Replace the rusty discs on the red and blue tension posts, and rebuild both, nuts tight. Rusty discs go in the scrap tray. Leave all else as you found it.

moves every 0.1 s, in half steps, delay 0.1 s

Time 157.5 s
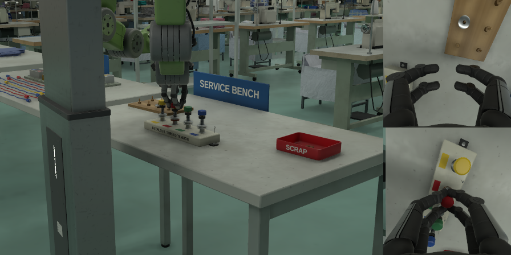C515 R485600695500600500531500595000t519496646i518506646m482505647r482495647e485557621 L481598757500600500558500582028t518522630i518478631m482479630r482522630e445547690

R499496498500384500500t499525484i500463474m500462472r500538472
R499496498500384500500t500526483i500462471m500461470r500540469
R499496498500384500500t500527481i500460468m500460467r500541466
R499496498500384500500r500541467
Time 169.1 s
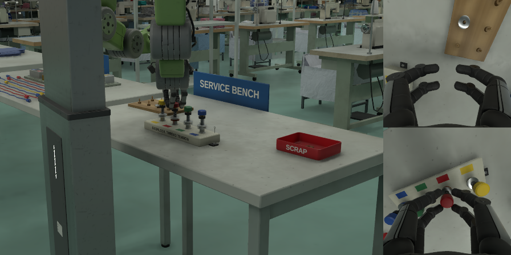C515 R485599696500600500476500597017t518484647i518516647m482516647r482484646e485561622 L481598757500600500558500582028t518522630i518478631m482479630r482522630e445548690

R499500496500614500500e501504502
R499500498502610499500t500503500i500497500m500497500r500502500
R499500498500586500500t500505500i500495500m500495500r500505500
R499498498500554500500t500505500i500495500m500495500
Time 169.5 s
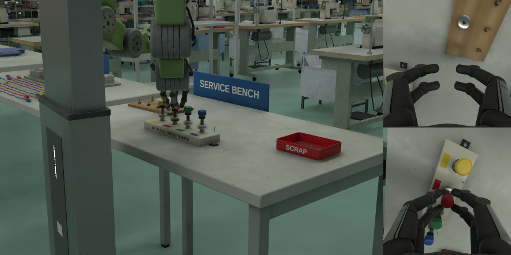C515 R485599695500600500552500585014t518485647i518515647m482515647r482485646e485562623 L481598757500600500558500582028t518522630i518478631m482479630r482522630e445547690

R499498498500526500500t500505500i500494500m500495500r500505500
Rt500505500i500494500m500495500r500505500
R499498496t500505500i500494500m500495500r500505500
Rt500505500i500495500m500497500r500505500
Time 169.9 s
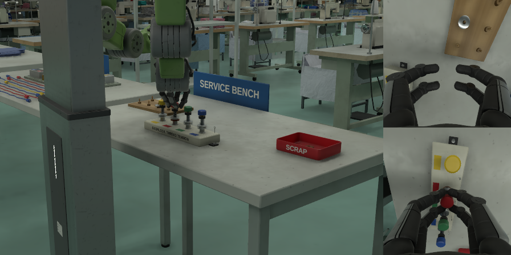C515 R485599696500600500566500575000t519492647i518508647m482510647r482491647e485563623 L481598757500600500558500582028t518522630i518478631m482479630r482522630e445547690

R499498496502498499500t500502499i500498499m500497499r500501499
R499500498500484500500t500513493i500480490m500480490r500518491
R499500498500464500500t500524485i500465477m500465477r500533478
R499498498500432500500t500527483i500461472m500462473r500536474
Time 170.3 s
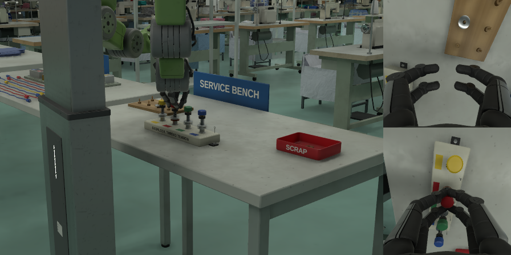C515 R485599696500600500560500580000t519495646i518506647m482506646r482494646e485563623 L481598757500600500558500582028t518522630i518478631m482479630r482522630e445547690

R499496496500402500500t500522487i500468479m500470480r500530481
R499496496500388500500t499521487i500468478m500470480r500530480
R499496496500386500500t499524485i500464474m500467476r500533477
R499496496500386500500t499526482i500461469m500464472r500536472
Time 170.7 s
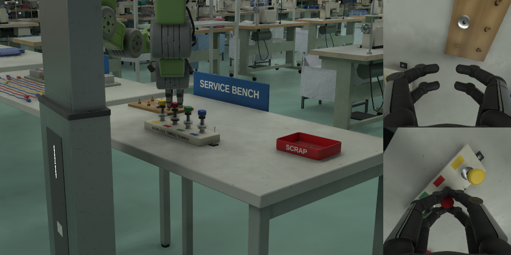C515 R485599696500600500485500599000t519498645i518504646m482503645r482496645e485560622 L481598757500600500558500582028t518522630i518478631m482479630r482522630e445547690

R499496496500386500500t499527482i500459467m500462470r500538471
R499496498500386500500
R499496498500384500500
R499496496500384500500t499525482
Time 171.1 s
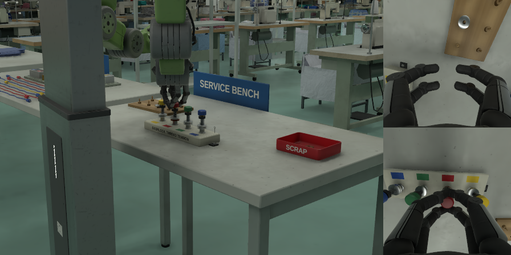C515 R485599696500600500417500556000t519499644i518505647m482503645r482496645e485557621 L481597757500600500558500582028t518522630i518478631m482479630r482522630e445547690

R499496496500386500500
R497498497500386500500
R499498496500386500500
R499498496500384500500
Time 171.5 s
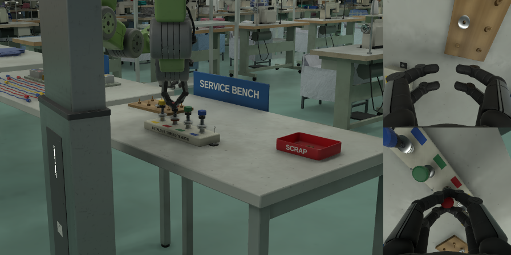C515 R485599696500600500403500477000t519500643i518506647m482503645r482496645e485554620 L481598757500600500558500582028t518522630i518478631m482479630r482522630e445547690

R499498496500386500500t499524484r500538470
R499498496500386500500
R499498496500386500500i500457465
R499498496500384500500
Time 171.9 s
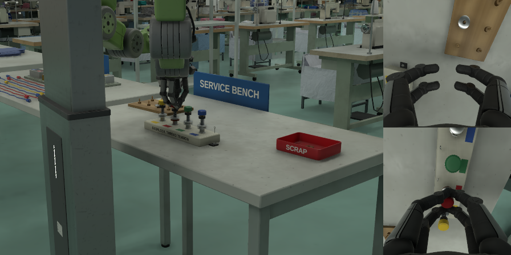C515 R485599696500600500451500413000t519500643i518507648m482502645r482496645e485551620 L481598757500600500558500582028t518522630i518478631m482479630r482522630e445547690

R499498496500384500500
R499498496500386500500
R499498496500386500500
R499498496501386502500
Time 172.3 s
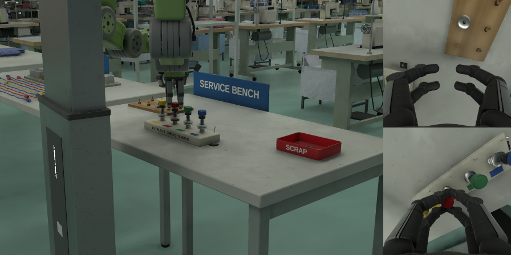C515 R484599696500600500521500402000t519500643i518507648m482503645r482495646e485548619 L481598757500600500558500582028t518522630i518478631m482479630r482522630e445547690

R499498496501386502500
R499498498502384499500t499523484
R499498498502384499500
R499498498500386500500
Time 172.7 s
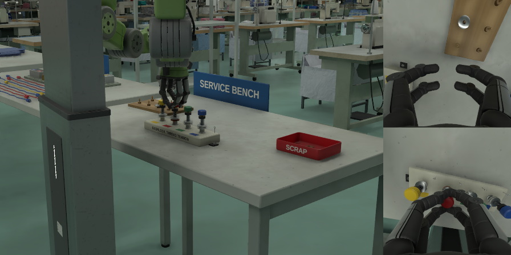C515 R484599696500600500591500459000t519501643i518508648m482502645r482495646e485544618 L481597757500600500558500582028t518522630i518478631m482479630r482522630e445547690

R499498498500392500500i500456465m500463471
R499498498500414500500t499514491i500466476m500474482r500530480
R499498498500446500500t499497500i500488491m500495496r500508494
R499498498500490500500t499485504i500506498m500512502r500492500
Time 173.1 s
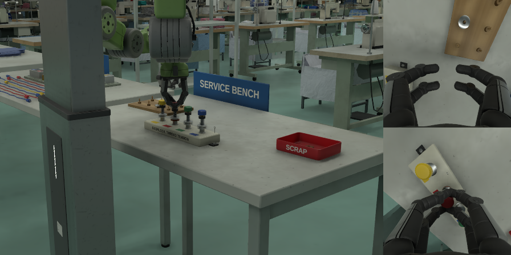C515 R485599695500600500598500519000t519500643i518507647m482502644r482495646e485541619 L481598757500600500558500582028t518522630i518478631m482479630r482522630e445547690

R499498498500528500500t499484504i500509499m500514502r500489501
R499496496502568499500t499485504i500512502m500514503r500487503e500504500
R499498496502596499500i500509502m500510502r500491502
R499500496500612500500t500498500i500503500m500503500r500497500
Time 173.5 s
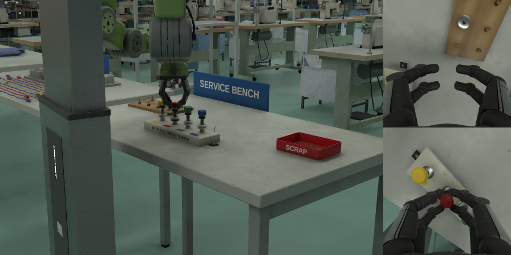C515 R484599695500600500597500478017t518483647i518516647m482516647r482484647e485542618 L481597757500600500558500582028t518522630i518478631m482479630r482522630e445547690

R499500498500614500500t500501500
R499498498500614500500i500499500m500499500r500501500
R499498498500614500500m500499500
R499498498500616500500
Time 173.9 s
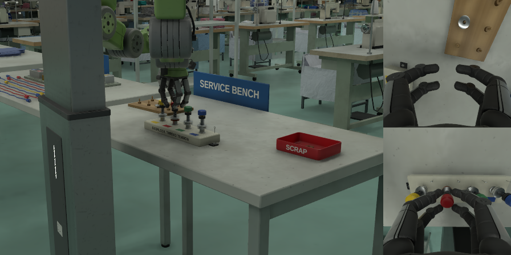C515 R485599696500600500550500413016t518484647i518516647m482517647r482483647e485546619 L481598757500600500558500582028t518522630i518478631m482479630r482522630e445547690

R499498498500616500500
R499498496500614500500
R499500496500614500500
R499500498500614500500
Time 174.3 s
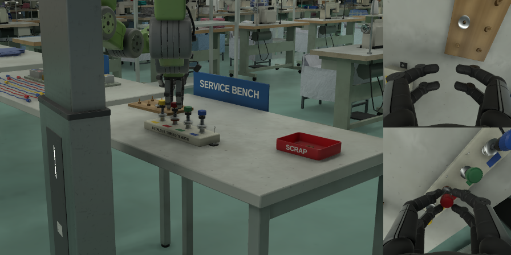C515 R484599695500600500469500405016t518484647i518516647m482516647r482484647e485550619 L481597757500600500558500582028t518522630i518478631m482479630r482522630e445547690

R499500498500614500500
R499498498500616500500
R499498498500616500500
R499500496500614500500
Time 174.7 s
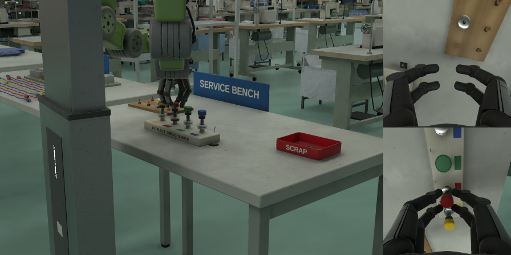C515 R485599696500600500409500458016t518484647i518516647m482516647r482484647e485554620 L481598757500600500558500582028t518522630i518478631m482479630r482522630e445547690

R499500496500614500500
R499498498500614500500
R499498498500614500500
R499500498500614500500
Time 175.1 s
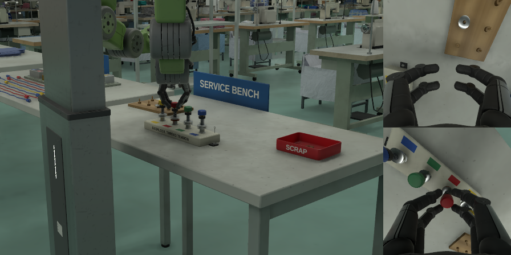C515 R484599695500600500408500538016t518484647i518516647m482516647r482484647e485558621 L481597757500600500558500582028t518522630i518478631m482479630r482522630e445547690

R499500498500616500500
R499498498500616500500
R499498496500614500500e501506504
R499498496500614500500e501500502
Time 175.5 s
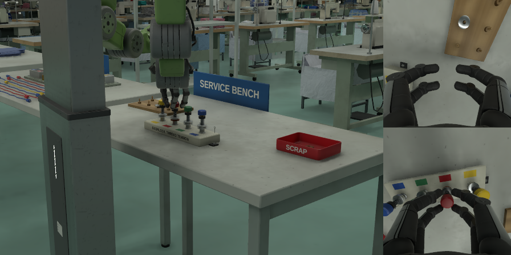C515 R485599696500600500457500590016t518484647i518516647m482516647r482484647e485560622 L481598757500600500558500582028t518522630i518478631m482479630r482522630e445547690

R499500496500614500500e501500502
R499500498500614500500
R499498498500610500500t500503500i500497500m500497500r500503500
R499498498502584499500t500505500i500494500m500495500r500505500
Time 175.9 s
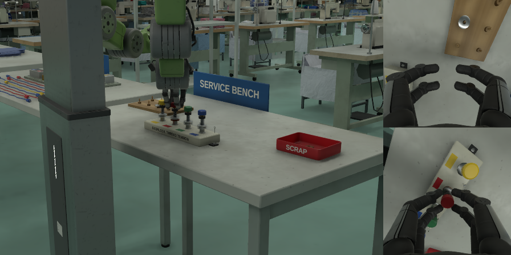C515 R484599696500600500545500589015t518485647i518516647m482516647r482484647e485562623 L481597757500600500558500582028t518522630i518478631m482479630r482522630e445547690

R499500498502554499500t500505500m500495500r500505500
R499498496500526500500t500505500i500494500m500495500r500505500
Rt500505500i500494500m500495500r500505500
R499498496500502500500t500505500i500494500m500495500r500505500
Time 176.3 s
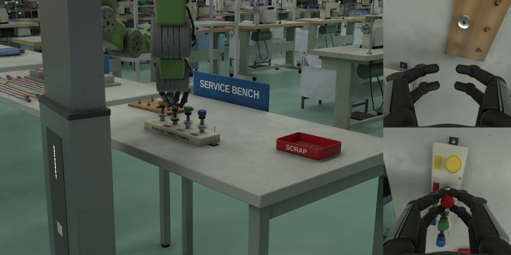C515 R484599696500600500566500575003t518490647i518510647m482511647r482489647e485563623 L481598757500600500558500582028t518522630i518478631m482479630r482522630e445547690

R499500498t500505500m500494500r500506500
Rt500507497i500490495m500490496r500509496
Rt500519490i500473485m500474486r500525486
Rt500525485i500465477m500467478r500533478
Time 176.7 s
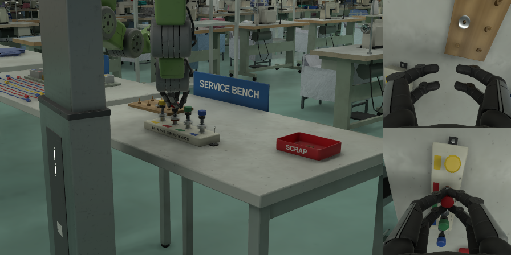C515 R485599695500600500567500574000t518495647i518506647m482506646r482494646e485563623 L481598757500600500558500582028t518522630i518478631m482479630r482522630e445547690

Rt500523486
R499496498500490500500t500522487i500467478m500470480r500530480
R499496496500474500500t499520488i500469480m500472482r500529482
R499496496500448500500m500472481r500529481
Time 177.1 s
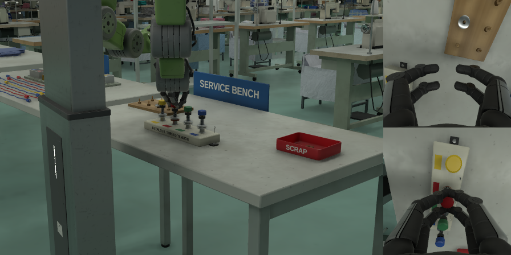C515 R485599695500600500560500580000t519498645i518505646m482503645r482497645e485562623 L481598757500600500558500582028t518522630i518478631m482479630r482522630e445547690

R499496498500416500500i500468479
R499496498500394500500
R499496498502386499500t499520487i500466477m500470480r500531479
R499496498502386499500t499523485i500462472m500467476r500534475
